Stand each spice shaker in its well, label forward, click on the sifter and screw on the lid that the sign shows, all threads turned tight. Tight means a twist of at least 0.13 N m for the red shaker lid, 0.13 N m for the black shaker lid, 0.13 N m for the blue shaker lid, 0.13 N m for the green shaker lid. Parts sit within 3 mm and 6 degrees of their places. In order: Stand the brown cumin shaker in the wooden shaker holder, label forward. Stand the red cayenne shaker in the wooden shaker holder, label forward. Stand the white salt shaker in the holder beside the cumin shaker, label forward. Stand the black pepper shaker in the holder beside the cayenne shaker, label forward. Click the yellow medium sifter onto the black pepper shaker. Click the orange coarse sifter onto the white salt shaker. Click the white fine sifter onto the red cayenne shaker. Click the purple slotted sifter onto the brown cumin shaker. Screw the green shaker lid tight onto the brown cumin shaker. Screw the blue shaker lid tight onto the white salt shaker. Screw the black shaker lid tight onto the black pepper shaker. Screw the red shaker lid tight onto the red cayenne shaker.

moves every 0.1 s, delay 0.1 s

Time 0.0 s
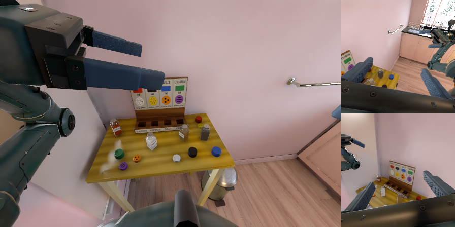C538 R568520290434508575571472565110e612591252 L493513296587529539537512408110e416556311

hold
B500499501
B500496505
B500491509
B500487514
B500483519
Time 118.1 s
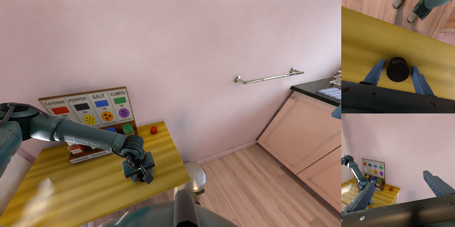C538 R568520290434508575571472565110e612591252 L470634305500600500408500461060e401550304

L500500500500500500460
L500500500500500500460
L500499500500500500460
L500499500500500500490
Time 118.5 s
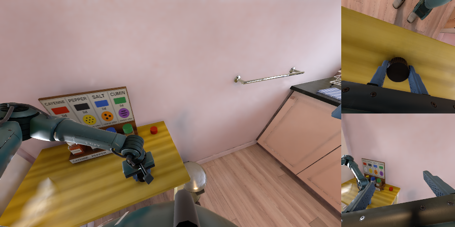C538 R568520290434508575571472565110e612591252 L470634305500600500408500461044e401550304

L500500500500500500490
L500500500500500500490
hold
L500500500
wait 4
L497488502500499500500
L492475505500497500500
L481467510500494500500
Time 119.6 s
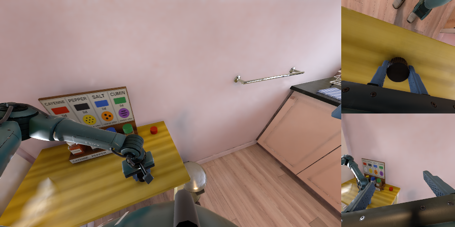C538 R568520290434508575571472565110e612591252 L469632305500600500408500460043e400549304

L470464516500491500500
L463465519499488500500e468478471
L460467521500487500500
L459469522500487500500
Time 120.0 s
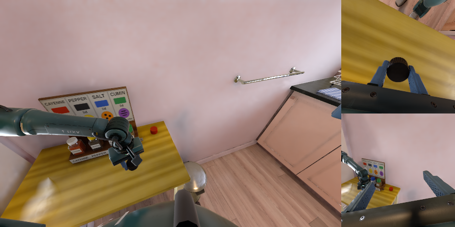C538 R568520290434508575571472565110e612591252 L456616313500600500416500447043e386539291

L458471522500487500500
L457474523500487501500
L456478524500487501500
L454481525500486501500
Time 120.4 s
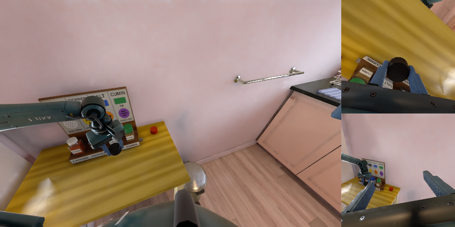C538 R568520290434508575571472565110e612591252 L441606322500600500426500433043e378537282

L453486525500485500500
L452492526500485500500
L453500525500485501500
L461508521500488501500e499499497
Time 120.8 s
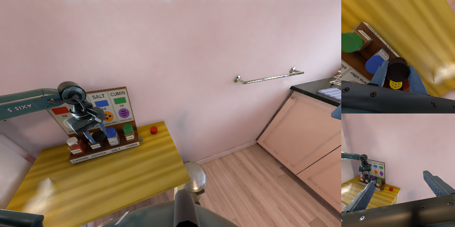C538 R568520290434508575571472565110e612591252 L421600333500600499442500419043e374537275

L471512516500491501500
L484508509
L495503503501498500500
L500500500
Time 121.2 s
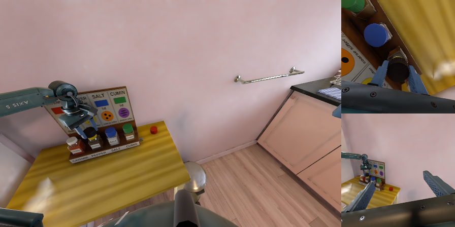C538 R568519290434508575571472565110e612591252 L408603340499600499453498412043e374537275

L500500499500500500500
hold
L501502501
L501505500
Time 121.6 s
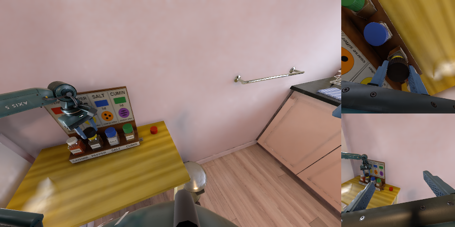C538 R568519290434508575571472565110e612591252 L408603340499600499454499411043e374537274

L500507500
L500507500
hold
hold
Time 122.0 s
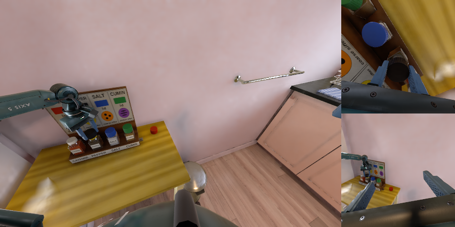C538 R568519290434508575571472565110e612591252 L408605340499600499454499411043e374538275

L500500500
hold
L500501500
L500505500
L500509500
L500509500
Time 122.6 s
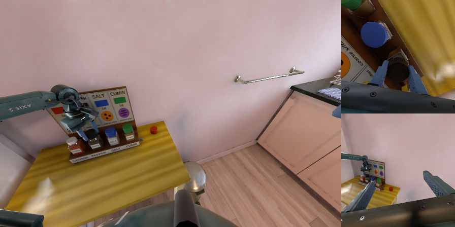C538 R568519290434508575571472565110e612591252 L408606340499600499454499411043e374538275

L500507500500504500500
L500504500500520500500
L500502500500538500500
L500502500499547500500
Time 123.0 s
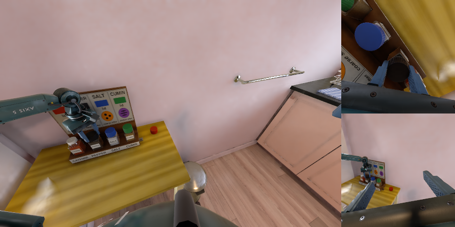C538 R568519290434508575571472565110e612591252 L408609340499600499444499417043e374539275

L500502500499549500500
L500502500500550500500e500497499
L500502499500550500500
L500502500499549500500
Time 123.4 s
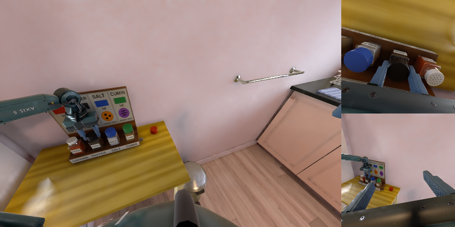C538 R568519290434508575571472565110e612591252 L408609340499600500404499474043e374539275

L500502500499546500500
L500502500500531500500
L500502499500511500510
L500502500500483500508
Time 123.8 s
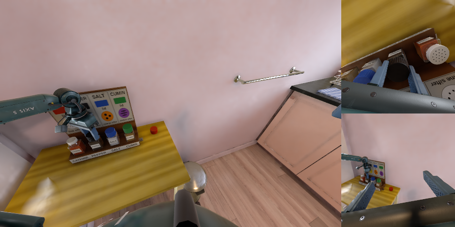C538 R568520290434508575571472565110e612591252 L408609340499600500406499535043e374539275

L500501500499460500500
L500499500500450500500
L500499500500449500500e500496499
L500500500500448500500
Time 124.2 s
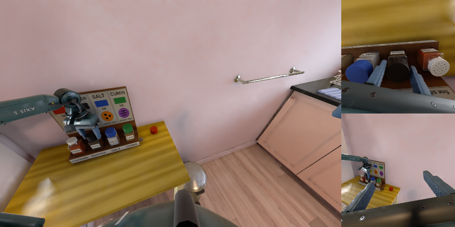C538 R568520290434508575571472565110e612591252 L408610340499600499401499489051e374539275

L500500500500447500500
L500500500500448500500
L500499500500451500500
L500500500500467500500
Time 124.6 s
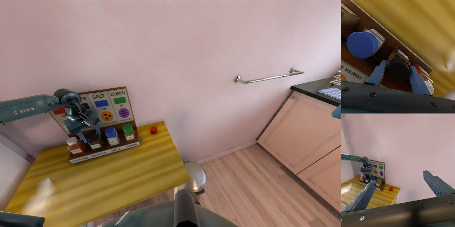C538 R568520290434508575571472565110e612591252 L408610340499600499444499417051e374539275

L500500500500489500487
L500500500500517500500
L500500500500540500500
L500501500500551500500e501498501
